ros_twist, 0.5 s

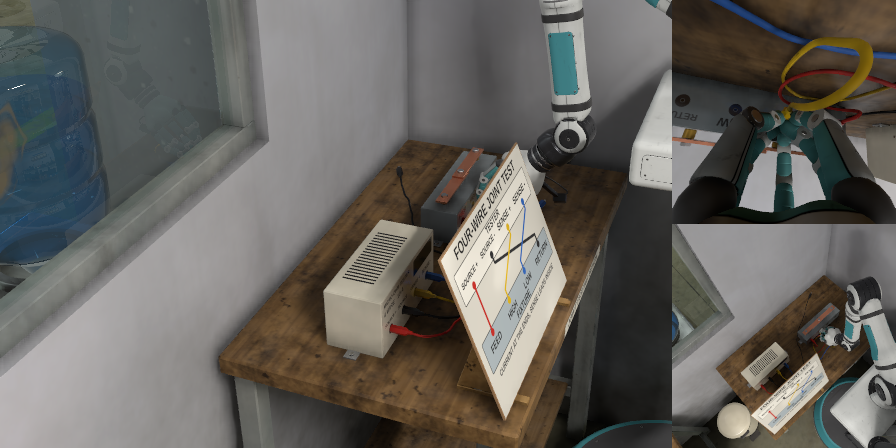R 488 -106 58, 68 1 -73, 48 75 46, 0, tips 0 -12 146, 16 2 147, 2 1 141, -6 9 146, -9 -3 145. Base. Camera -12 1611 1069, 38 -77 -51, -91 -42 -5

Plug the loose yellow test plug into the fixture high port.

twist: {linear: {x: 0.004, y: 0.000, z: -0.001}, angular: {x: 0.00, y: 0.00, z: 0.00}}
gripper: {position: 0.000}
thumb: {thumb_x: 0.000, thumb_y: 0.007, thumb_z: -0.005}
index: {index_x: -0.008, index_y: 0.001, index_z: -0.007}
middle: {middle_x: -0.005, middle_y: -0.007, middle_z: -0.007}
ring: {ring_x: 0.005, ring_y: -0.007, ring_z: -0.008}
little: {little_x: 0.009, little_y: 0.003, little_z: -0.008}
cmd_vel: {linear: {x: 0.000, y: 0.000}, angular: {z: 0.000}}
